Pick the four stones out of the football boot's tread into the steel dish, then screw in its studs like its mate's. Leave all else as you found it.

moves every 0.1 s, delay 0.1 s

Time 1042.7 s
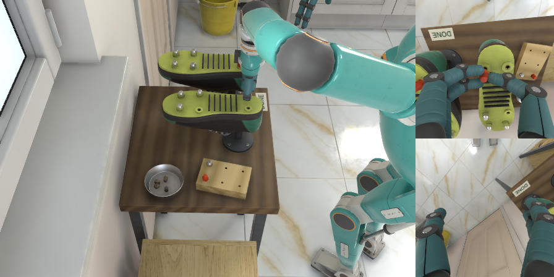C551 R576678519500600499435500424126t500425646i512574647m488574647e630633567 L525699456500600500486500401004t500513630i512491631m488491631e538614387

L500505499500501500500e498504499
L500503499500508500500e498504499
L500501500500517500500
L500501500500531500500
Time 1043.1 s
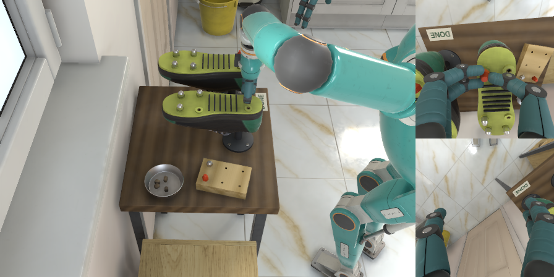C551 R576678519500600499435500424126t500425646i512574647m488574647e630633567 L526701456500600500484500401004t500513630i512491631m488491631e537615387

L500501500500544500500
L500501500500551500500e498505498
L499501500500555500500
L499501500500556500500
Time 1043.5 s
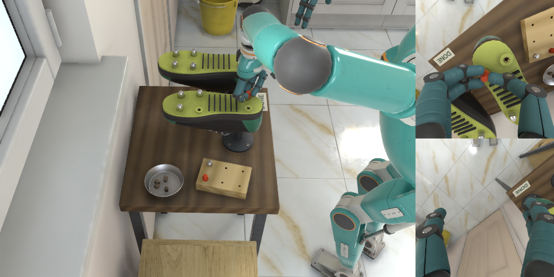C551 R576678519500600499435500424126t500425646i512574647m488574647e630633567 L525701456500600500432500427004t500513630i512491631m488492631e537616386

L499501500500556500500
L499501500500556500500e498506499
L499501500500556500500
L499501500500555500500
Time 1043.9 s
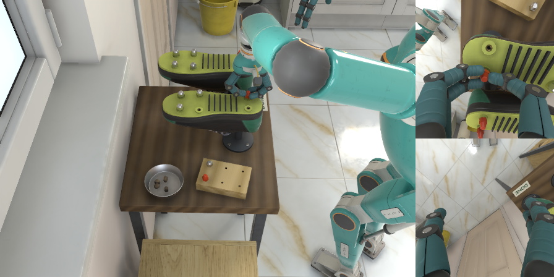C551 R576678519500600499435500424126t500425646i512574647m488574647e630633567 L525701456500600500400500501004t500513630i512491631m488491631e537618386

L499501500500556501500
L499501500500556501500
L499501500500556500500e498505499
L499500500500556500500
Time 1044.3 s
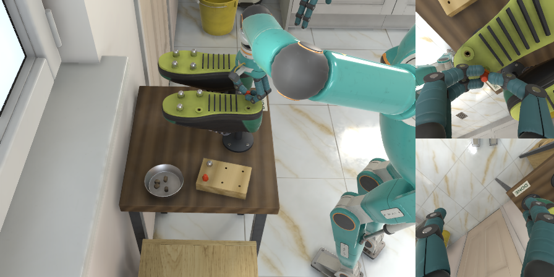C551 R576678519500600499435500424126t500425646i512574647m488574647e630633567 L526701456500600500433500574004t500513630i512491631m488491631e536618386

L499500500500556500500
L499500501500556500500
L499500501500556500500
L499500500500556500500e499503498
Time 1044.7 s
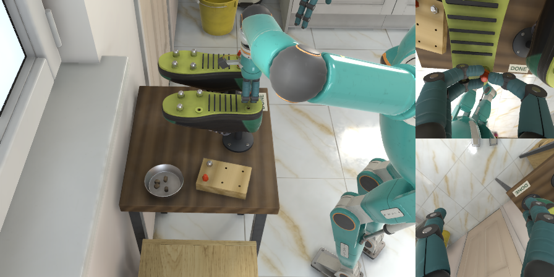C551 R576678519500600499435500424126t500425646i512574647m488574647e630633567 L526701456500600500510500600004t500513630i512491631m488491631e536619386

L500500500501556500500
L500500500501556500500
L500500500500556500500
L500500500500556500500e499503500
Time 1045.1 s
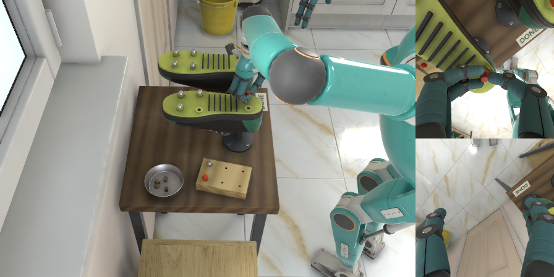C551 R576678519500600499435500424126t500425646i512574647m488574647e630633567 L526701456500600500580500560004t500513630i512491631m488492631e536620385

L500500500500556500500
L500500500500556500500
L500500500500556500500t500493496m500508495e499503499
L500500500500556500500
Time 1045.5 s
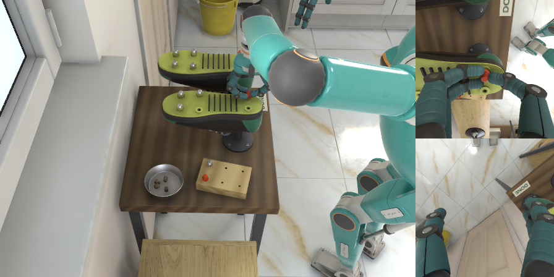C551 R576678519500600499435500424126t500425646i512574647m488574647e630633567 L526701456500600500598500482004t500513631i512491631m488492631e535621385

L500500500500556500500
L500500500500553500500
L500500500500547499500
L500500500500530499500e499503499
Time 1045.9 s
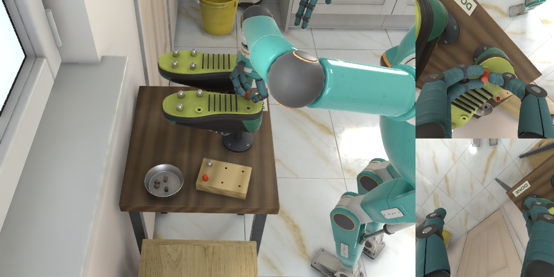C551 R576678519500600499435500424126t500425646i512574647m488574647e630633567 L526701456500600500554500416004t500513630i512491631m488492631e535622384

hold
hold
hold
Lt500496498i500504498m500504498
L500500500500499500500t500499500i500500501m500501500
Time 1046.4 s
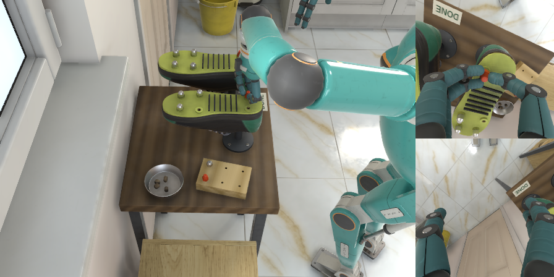C551 R576678519500600499435500424126t500425646i512574647m488574647e630633567 L526701456500600500531500405004t500513630i512491631m488492631e535622384

Lt500502500i500498500m500498500
L500500500500498500500t500503500i500497500m500497500
L500500500500497500500t500504500i500495500m500496500
L500500500500494500500t500504500m500496500
